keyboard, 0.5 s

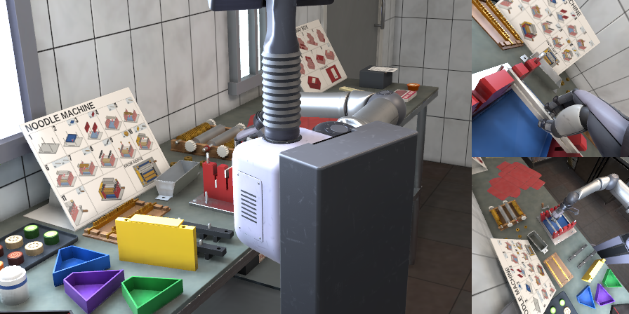R 8 623 1638, -1 100 3, -84 -2 55, 5, tips 13 31 105, 21 48 105, 5 49 104, -8 37 46. Base. Camera 714, -1 35 94, 100 3 0

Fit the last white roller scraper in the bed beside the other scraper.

> f1 s1 x5
